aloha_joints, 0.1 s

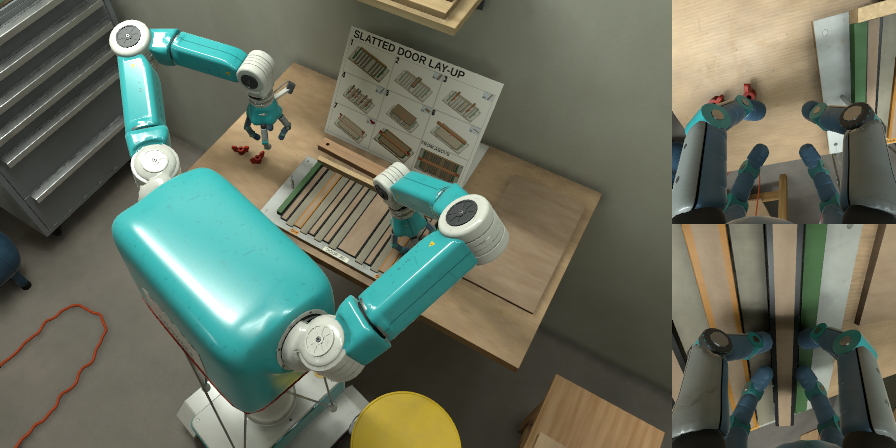R joints 114 38 -110 107 -80 76 25, 431 -156 838, 9 -34 -94, -53 -81 25, 32, tips 0 -22 121, 24 0 122, 0 24 122, -23 0 121. L joints 94 86 -74 130 -73 86 20, 358 291 934, 1 0 -100, 71 -70 1, 44, tips 0 29 123, 29 0 123, 0 -29 123, -29 0 123. Torso joints 333. Base. Camera -163 -552 2005, 36 41 -84, 73 -69 -3
[1.634, 1.492, -1.293, 2.264, -1.275, 1.505, 0.341, 0.35, 0.000, 0.029, 0.123, 0.029, 0.000, 0.123, 0.000, -0.029, 0.123, -0.029, 0.000, 0.123, 1.996, 0.658, -1.913, 1.859, -1.399, 1.323, 0.440, 0.26, 0.000, -0.022, 0.121, 0.024, 0.000, 0.122, 0.000, 0.024, 0.122, -0.023, 0.000, 0.121, 0.333, 0.000, 0.000, 0.000]

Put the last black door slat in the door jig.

[1.635, 1.492, -1.293, 2.264, -1.275, 1.505, 0.342, 0.35, 0.000, 0.029, 0.123, 0.029, 0.000, 0.123, 0.000, -0.028, 0.123, -0.029, 0.000, 0.123, 1.998, 0.669, -1.915, 1.863, -1.401, 1.324, 0.434, 0.30, 0.000, -0.026, 0.122, 0.025, 0.000, 0.122, 0.000, 0.026, 0.122, -0.026, 0.000, 0.121, 0.333, 0.000, 0.000, 0.000]
